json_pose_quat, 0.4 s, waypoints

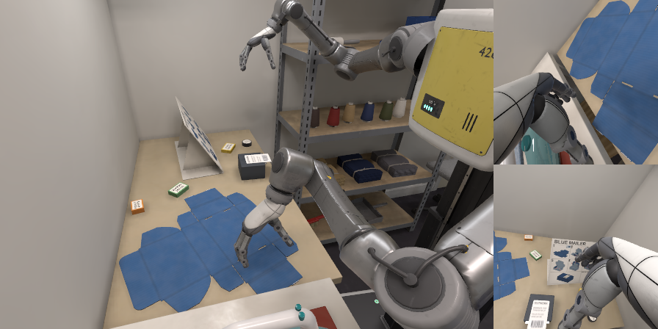R 438 -627 474, 1 25 -97, 94 -33 -8, 104, tips 9 -10 133, 25 112 135, 6 113 135, -11 113 131. L 526 16 152, -24 18 -95, -97 -10 22, 104, tips 9 10 133, 25 -112 135, 6 -113 135, -11 -113 131. Base. Camera 644 498 700, -12 -85 -51, -99 14 0
{"right": {"position": [0.438, -0.627, 0.474], "rotation": [0.100, -0.812, -0.569, -0.076], "gripper": 0.104, "thumb": [0.009, -0.010, 0.133], "index": [0.025, 0.112, 0.135], "middle": [0.006, 0.113, 0.135], "ring": [-0.011, 0.113, 0.131]}, "left": {"position": [0.526, 0.016, 0.152], "rotation": [0.014, 0.727, -0.670, -0.152], "gripper": 0.104, "thumb": [0.009, 0.010, 0.133], "index": [0.025, -0.112, 0.135], "middle": [0.006, -0.113, 0.135], "ring": [-0.011, -0.113, 0.131]}, "base": [0.000, 0.000, 0.000]}

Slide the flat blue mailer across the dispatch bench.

{"right": {"position": [0.525, -0.613, 0.296], "rotation": [0.201, -0.870, -0.447, -0.053], "middle": [0.007, 0.113, 0.135]}, "left": {"position": [0.526, 0.017, 0.151], "rotation": [0.014, 0.726, -0.670, -0.153]}, "base": [0.001, 0.000, 0.000]}
